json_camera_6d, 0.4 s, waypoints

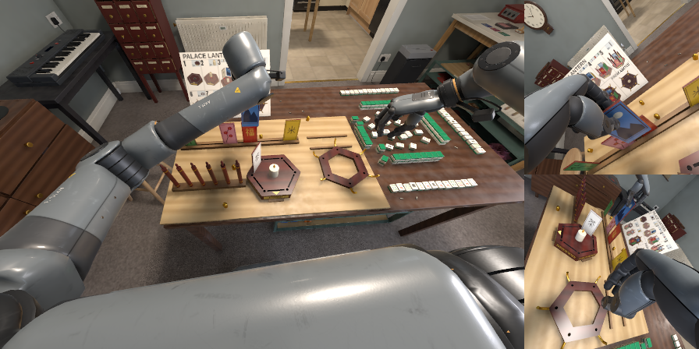R 379 -128 531, -1 53 85, -90 -38 23, 11, tips 17 33 123, 25 60 125, 6 61 125, -13 40 67. L -42 -250 595, -6 48 88, 7 88 -48, 0, tips 16 -40 123, 24 -55 125, 6 -55 124, -13 -42 57. Base. Head -8 58. Camera 646, 0 -54 -84
{"right": {"position": [0.379, -0.128, 0.531], "rotation": [-0.442, 0.761, -0.475, -0.897, -0.378, 0.229], "gripper": 0.011, "thumb": [0.017, 0.033, 0.123], "index": [0.025, 0.060, 0.125], "middle": [0.006, 0.061, 0.125], "ring": [-0.013, 0.040, 0.067]}, "left": {"position": [-0.042, -0.250, 0.595], "rotation": [0.996, -0.036, 0.085, 0.073, 0.876, -0.476], "gripper": 0.000, "thumb": [0.016, -0.040, 0.123], "index": [0.024, -0.055, 0.125], "middle": [0.006, -0.055, 0.124], "ring": [-0.013, -0.042, 0.057]}, "base": [0.000, 0.000, 0.000], "head": [-0.145, 1.006]}

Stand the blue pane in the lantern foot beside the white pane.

{"right": {"position": [0.379, -0.128, 0.531], "rotation": [-0.442, 0.761, -0.475, -0.897, -0.378, 0.229], "gripper": 0.011, "thumb": [0.017, 0.033, 0.123], "index": [0.024, 0.060, 0.125], "middle": [0.006, 0.061, 0.125], "ring": [-0.013, 0.040, 0.066]}, "left": {"position": [0.024, -0.179, 0.616], "rotation": [0.995, -0.026, 0.095, 0.067, 0.887, -0.458], "gripper": 0.000, "thumb": [0.021, -0.071, 0.107], "index": [0.022, -0.036, 0.116], "middle": [0.006, -0.040, 0.116], "ring": [-0.013, -0.043, 0.056]}, "base": [0.000, 0.000, 0.000], "head": [-0.145, 1.006]}
